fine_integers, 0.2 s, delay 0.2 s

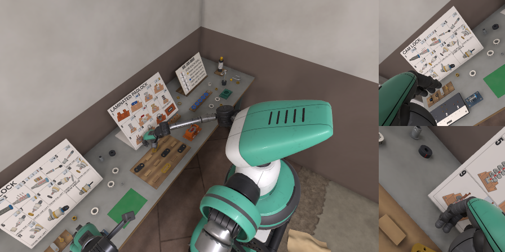R 636 -16 29, 0 -2 -100, 97 24 0, 38, tips 15 21 124, 23 74 126, 6 75 125, -10 40 66, -21 39 60. L 328 498 381, 0 0 -100, -100 0 0, 96, tips 15 12 123, 21 -106 124, 4 -106 125, -13 -107 122, -28 -104 102. Base. Camera 12 469 1127, 37 -52 -77, -82 -57 0
63590,-1638,2855,19244,24660,-188,3847,1496,2071,12429,2349,7385,12599,618,7450,12544,-954,3993,6591,-2137,3891,5960,32751,49799,38128,-22199,22221,13,9600,1502,1200,12308,2110,-10566,12423,396,-10620,12530,-1255,-10690,12154,-2815,-10437,10222,0,0,0

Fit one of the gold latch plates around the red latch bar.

62689,-1977,2721,19260,24649,-194,4041,1507,1922,12454,2346,7390,12597,615,7456,12540,-955,3994,6604,-2118,3893,5965,32764,49793,38125,-22200,22223,19,9600,1502,1199,12308,2110,-10566,12423,396,-10620,12530,-1255,-10690,12154,-2815,-10437,10222,-13,8,1
